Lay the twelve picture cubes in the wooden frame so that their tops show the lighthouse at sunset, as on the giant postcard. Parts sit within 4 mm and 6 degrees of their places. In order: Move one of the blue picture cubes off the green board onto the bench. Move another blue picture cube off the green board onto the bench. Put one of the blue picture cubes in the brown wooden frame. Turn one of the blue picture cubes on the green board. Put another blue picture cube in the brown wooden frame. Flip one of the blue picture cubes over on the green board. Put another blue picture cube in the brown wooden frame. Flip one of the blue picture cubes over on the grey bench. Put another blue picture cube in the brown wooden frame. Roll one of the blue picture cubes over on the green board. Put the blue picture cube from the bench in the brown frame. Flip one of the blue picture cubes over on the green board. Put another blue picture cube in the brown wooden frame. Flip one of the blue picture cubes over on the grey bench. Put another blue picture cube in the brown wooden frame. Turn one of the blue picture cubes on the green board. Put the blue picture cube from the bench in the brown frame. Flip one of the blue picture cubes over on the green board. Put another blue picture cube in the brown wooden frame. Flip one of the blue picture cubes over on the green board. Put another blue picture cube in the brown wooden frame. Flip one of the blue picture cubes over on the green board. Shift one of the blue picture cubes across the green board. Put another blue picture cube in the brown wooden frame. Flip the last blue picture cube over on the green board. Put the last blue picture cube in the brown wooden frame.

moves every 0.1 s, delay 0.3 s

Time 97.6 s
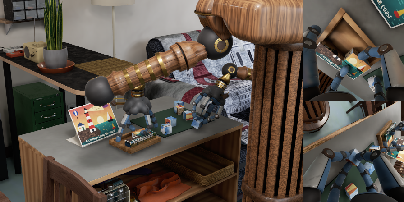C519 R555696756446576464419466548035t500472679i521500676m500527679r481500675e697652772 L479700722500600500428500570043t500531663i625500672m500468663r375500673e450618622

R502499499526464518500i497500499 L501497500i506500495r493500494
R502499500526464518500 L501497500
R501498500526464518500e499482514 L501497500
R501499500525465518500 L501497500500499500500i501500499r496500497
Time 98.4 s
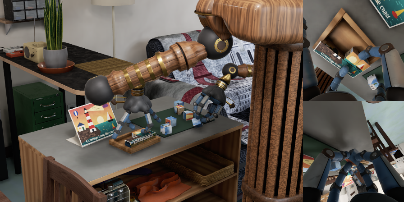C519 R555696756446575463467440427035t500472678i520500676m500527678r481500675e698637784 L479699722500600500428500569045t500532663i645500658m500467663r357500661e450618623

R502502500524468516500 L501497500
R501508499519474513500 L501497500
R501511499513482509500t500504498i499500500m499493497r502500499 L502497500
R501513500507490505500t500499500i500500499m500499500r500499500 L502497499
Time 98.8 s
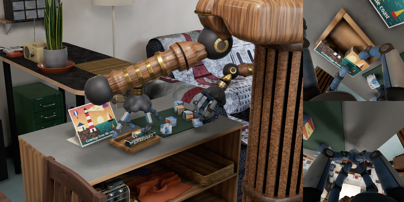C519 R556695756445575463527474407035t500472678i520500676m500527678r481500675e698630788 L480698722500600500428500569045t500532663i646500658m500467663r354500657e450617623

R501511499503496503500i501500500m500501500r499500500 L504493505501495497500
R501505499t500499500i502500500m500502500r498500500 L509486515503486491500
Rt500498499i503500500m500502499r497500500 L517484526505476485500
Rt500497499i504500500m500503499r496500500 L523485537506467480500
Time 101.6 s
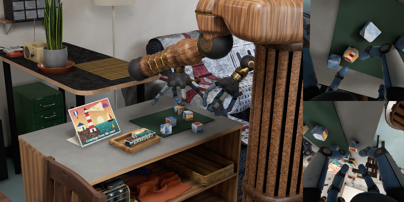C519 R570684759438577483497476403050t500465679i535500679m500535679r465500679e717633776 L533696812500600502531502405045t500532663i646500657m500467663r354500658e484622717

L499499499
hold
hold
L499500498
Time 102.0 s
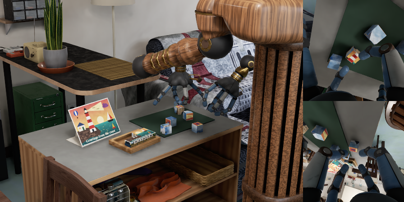C519 R569684759438577483497476403050t500465679i535500679m500535679r465500679e717633776 L534696814500600500536499407045t500532663i646500657m500467663r354500658e488621720

R499500498
hold
hold
hold
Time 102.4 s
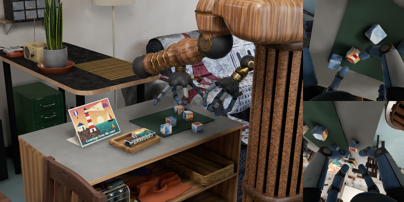C519 R569684759438577483497476403050t500465679i535500679m500535679r465500679e717632776 L534696814500600500536500407045t500532663i646500657m500467663r354500658e487621720

L499501499
R499499500 L499504498
L499509498500499500500
R499499500 L499512499t500499500m500503500
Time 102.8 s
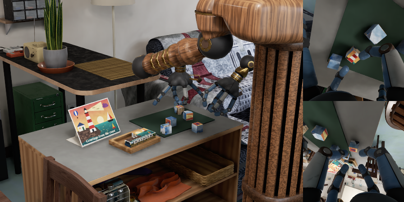C519 R569684759438577483497476403050t500465679i535500679m500535679r465500679e717633776 L533696814500600500536500407045t500532663i646500657m500467663r354500658e487621720

R499500500499500499500 L500510499t500493500m500505500
R499500500 L500506498t500492500
Lt500495500m500505500
R499499499 L499500498t500500501m500505500
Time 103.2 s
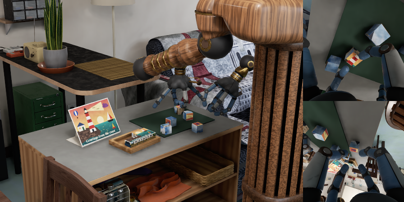C519 R569684759438577483497476403050t500465679i535500679m500535679r465500679e717632776 L533701814500600500537499407044t500532663i646500657m500469663r354500658e488623719

R499499500500501500500 Lt500499499i499500501m500503498r501500501
Lt500497498i496500504m500505497r505500504
R499500500 Li494500505r508500506
L500499498t500496498i492500506r508500506
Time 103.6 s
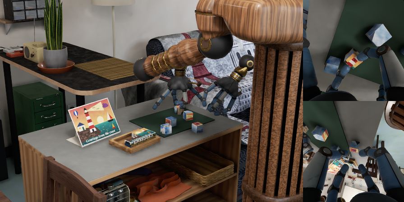C519 R569684760439577482497475403050t500465679i535500679m500535679r465500679e716632777 L533702814500600500537500407034t500526663i646500657m501473664r354500658e489624719

R499499500 L499494497500501500500i492500506r508500506
R499499500 L497486495500504500500t500496498i492500506m499505497
R499499500499500500500 L491475487501510500500t500495497i493500505m499507496r507500505e484488493
L485467476500517500500i492500505r508500505e474484486
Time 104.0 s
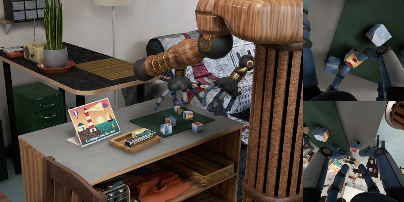C519 R569684760439577483496475403050t500465679i535500679m500535679r465500679e716632777 L533702813500600500537500407033t500526663i638500663m501473663r362500664e488624719

R499499499 L477470465500526500500t500494496i492500505m500508495r508500505e467486476
R498499499 L472478455499535500500i492500505m500509495r508500505e463489466
R498499500 L467488448499540500500i492500505r509500505e461491459
R499500500500501499500 L465496445499542499500i492500504r509500504e462491454
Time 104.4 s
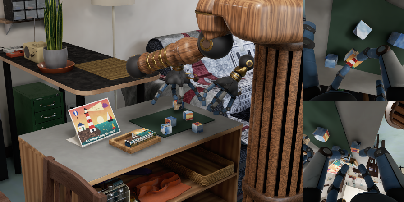C519 R568684761438577482496474404050t500465679i535500679m500535679r465500679e716632777 L529691806500600501518501402033t500525663i630500670m500473663r371500670e481619715

R500500500 L464499445499543499500
R498499503499501500500 L464499445499544500500i495500502r504500502
R492500518495502498500 L465500444498543500500e471486448
R486501534491505496500 L465499445498543500500e474482448
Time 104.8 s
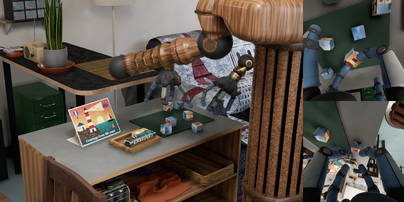C519 R568684761439577482495474404050t500465679i535500679m500535679r465500679e715632778 L516687787500600501466501406033t500525663i621500675m500473663r380500675e464615696

R480502548488507494500 L465500446498543500500e477481446
R477502555487508494500 L466500447499541500500e481480446
R477502556487509493500 L467499448499540500500e485479447
R478502555487509493500 L468499449499539500500e489478449
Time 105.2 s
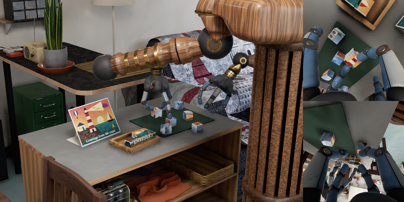C519 R564684772441578478489465407050t500465679i535500679m500535679r465500679e711630781 L499687760500600501411501454033t500525663i617500676m500473663r383500677e451610671

R478501555487509493500 L469499449499539500500
R478501555488509493500 L469499450499538500500
R479502553488508492500e449488518 L472499456499534500500
R480502551489508492500e447485517 L478499464500528500500
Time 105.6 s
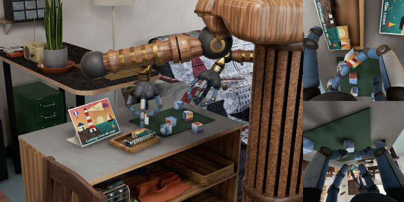C519 R554685793446578469475450417050t500465679i535500679m500535679r465500679e694626791 L487687741500600500400500506033t500525663i617500676m500473663r383500677e444600646

R481502549491508493500e446485514 L483500471500523500500
R483502544492507493500e446487509 L488503478499517500500
R485502539493507494500e446487506 L492506485499511500500
R490503529495505495500 L496504492
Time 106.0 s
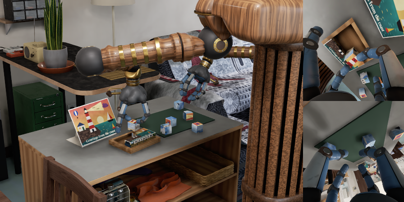C519 R544686817451577460459439432050t500465679i535500679m500535679r465500679e673622799 L475687722500600500417500555033t500525663i617500676m500473663r384500677e443591625

R494505518497504496500 L500500498500501501500
R499504509
R502501503
hold
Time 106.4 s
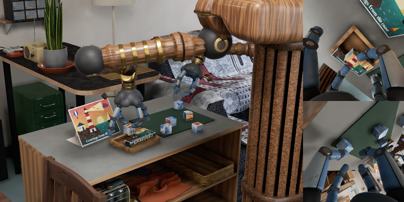C519 R537687834455576454447435445050t500465679i535500679m500535679r465500679e651616801 L470689715500600500428501570033t500525663i617500676m500473663r384500677e444589618

L501499499500500500500
R501500499500500500500
hold
R501499499
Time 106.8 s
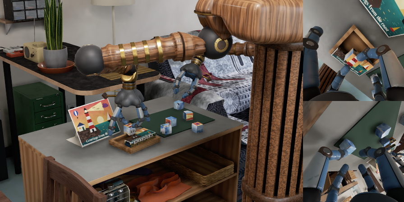C519 R536688836455577455446436446050t500465679i535500679m500535679r465500679e648616801 L470689715500600500428500570033t500525663i617500676m500473663r384500677e444589618

L502499500
hold
hold
R503498499 L503498500
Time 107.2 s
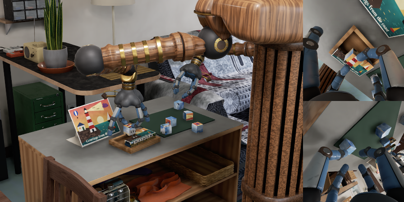C519 R536689836455577454446436446050t500465679i535500679m500535679r465500679e647616801 L470689714500600500428500570033t500525663i617500676m500473663r384500677e444589618

L504498500
R502499500
hold
hold
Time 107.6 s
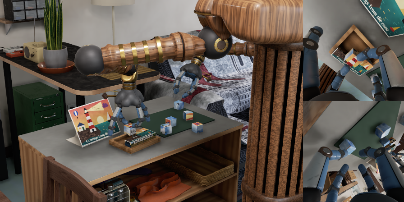C519 R537688836455577454446436446050t500465679i535500679m500535679r465500679e648616801 L471689715500600500428500570033t500525663i617500676m500473663r384500677e444589618

R501505499 L500501500
R501513498501499501500 L500504500
R501520498 L501508500
R501523499500499500500t500503500i497500500m500497500r502500500 L502511500
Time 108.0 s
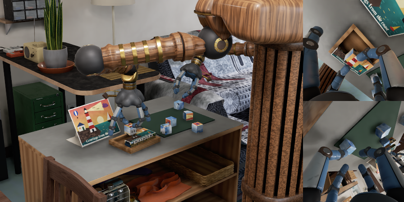C519 R537689836455577454446436446050t500465679i535500679m500535679r465500679e648616801 L471689715500600500428500570033t500525663i617500676m500473663r384500677e444589618

R501521499t500509500i492500500m500492500r508500500 L502513500
R501516499t500504500i498500500m500497500r502500500 L503513499
R502508499t500505498i493500498m500494498r506500498 L504511499
Rt500503500i497500500m500498500r502500500 L504509499
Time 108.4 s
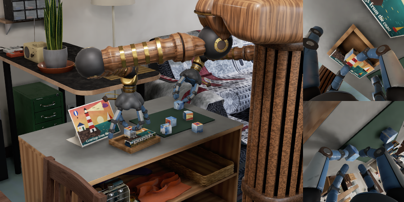C519 R536696836455577454447436445049t500466679i535500679m500535679r465500679e644620799 L471693715500600499428500570033t500525663i617500676m500473663r384500677e444591619

R502499499t500505500i496500500m500496500r504500500 L503507500
Ri501500501m500497501r498500501 L503506500
Ri502500500m500496500 L503505500
Rt500502499i495500498m500497498r504500498
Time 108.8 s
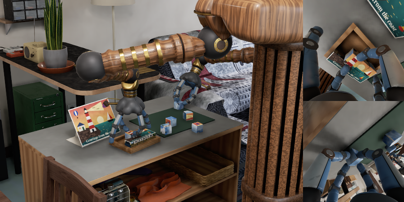C519 R536701836455577454447436445035t500473679i529500679m500529678r471500678e642622798 L472699715500600499428500570033t500525663i617500676m500473663r384500677e444595620

Rt500505497i489500495m500493496r511500496 L502500499
Rt500508496i485500494m500489494r515500494
Rm500491496
Rm500494497
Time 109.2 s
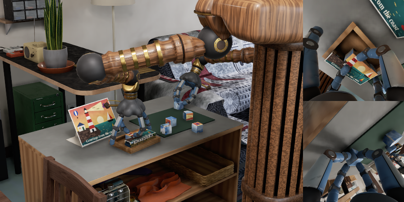C519 R536701836455577454447436445028t500477678i528500679m500524678r471500678e642622798 L472700715500600500428500570033t500525663i617500676m501473663r384500677e445596620

R502498499t500502499i486500494r513501494 Lt500495497i499500501m499507496r501500500
R502494499500504498500e504494503 Lt500498499i499500500m500502499
R502490498501510495500i486500493m500496499r514501494 L501498500t500501500i500500499m500499500r499500500
R502490497503517493500m500498499r514500494e528489508 Lt500502500i501500500m500498500r499500500
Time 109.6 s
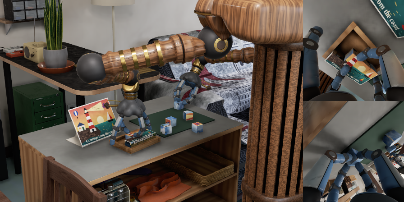C519 R536701836455577454447436445018t500482676i527500679m500520675r472499678e642622798 L472701715500600500428500570033t500525663i617500676m500473663r384500677e445597620

R502493495504524491500e532486508 Lt500503500i501500500m500497500
R502496494504527492500i485500493m500498499e531487506 L502499499t500507500i511500495m500494500r489500494
R502497493503527494500i486500493e525488504 Li517500490m500496500r483500490
R502499493503526496500e520487504 Li517500490r478500486
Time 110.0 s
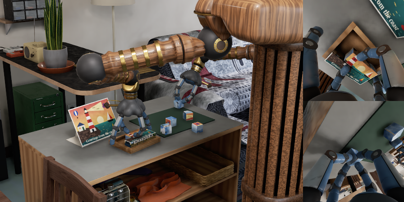C519 R536699835455581462435441452017t500482676i527500679m500519675r472500679e651619801 L472700715500600499428500570034t500526663i616500676m500472663r383500677e445596620

R501498494503526497500r514500493e515489503 L501496500t500501500i516500489r482500488
R502499493503526499500m500499500e516506497 L502491500501500500500i513500490r488500492
R501499493503526500500i485499493e514522491 L502488500i510500492r493500494
R502499493503527502500t500501500e511537485 L506486502503497499500
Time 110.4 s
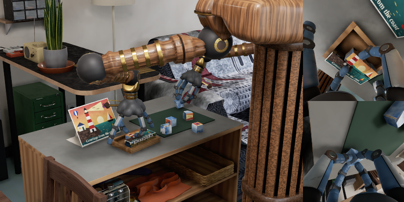C519 R537698833453587489414452484017t500482676i527500679m500519675r472500679e664612803 L472700715500600500428500570046t500533663i633500667m500468663r365500666e445596620

R501499493503528504500e509536484 L513483505507494499500r497500497
R501500494504529505500 L517482506510492498500i502500499r497500497
R501501493504530508500 L525481509514488495500r497500497
R501502493504531510500i487500493r512499494 L535479513520484491500r497500497
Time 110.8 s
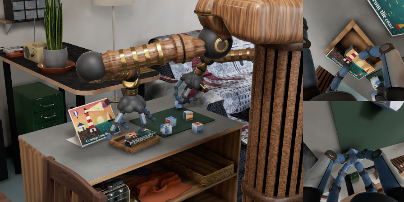C519 R537698832452587512415451517017t500482676i527500679m500519675r472500679e671619800 L474695716501600503426498567046t500533663i645500659m500467663r359500662e445595618

R501505494504525510500t500501500i495500498r505500498 L541478515522482485500r497500497
R502509496503517507500t500499500i501500500m500501500r499500500e497530480 L541477516521482480500r497500497
R502508498502509504500i501500500 L541477518518483475500i502500498r494500494
Rt500498500i502500500m500502500r498500500 L541478519515485471500r493500494
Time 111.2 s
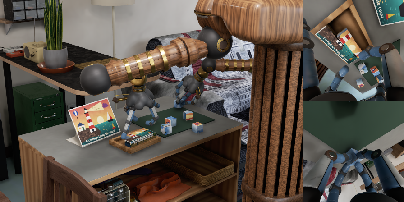C519 R536698830453580537436440548017t500482676i527500679m500518675r472500679e674635792 L486686722507596528414492550046t500533663i645500659m500467663r360500663e450602606

Rt500497500i502500499m500503500r498500499 L541483520507487470500
Rt500494500i504500499m500506500r496500499 L541489520499489472500i503500497r497500497
R501501500t500488501i507500500m500511502r493500500 L539500519490490481500r497500497e499529536
Rt500489502i505500500m500511503r495500500 L536509518481490490500e487520556
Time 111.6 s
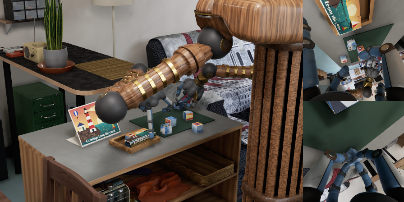C519 R537700829453576545445435553020t500480676i529500679m500520675r470500679e673644786 L505676731530579554405518527046t500533663i644500660m500467663r358500661e463622591

R501498500499500500500t500491502m500509503r498500500 L534514517478491495500r498500498
R502494500498501501500m500506502 L531515515479491500500
R502491499497502503500 L530515513480491504500
R502488499495503504500m500502501 L529514513481490506500
